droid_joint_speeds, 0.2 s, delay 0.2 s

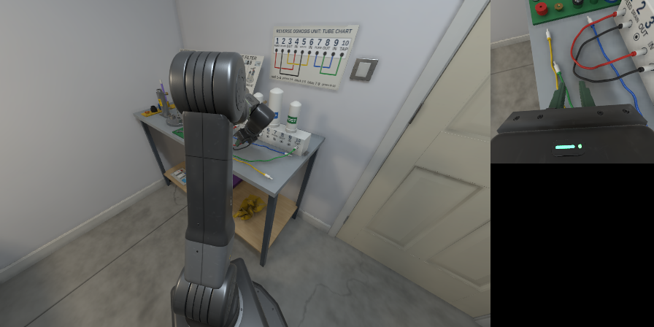R joints 35 29 76 37 55 -69, 567 -281 85, 59 19 -78, 31 -95 1, 26. Torso joints 279. Camera -90 -34 512, 72 -30 -62, -38 -92 0

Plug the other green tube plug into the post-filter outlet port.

[-0.11, 0.13, -0.17, 0.03, 0.26, -0.28, 0.76, 0.000]
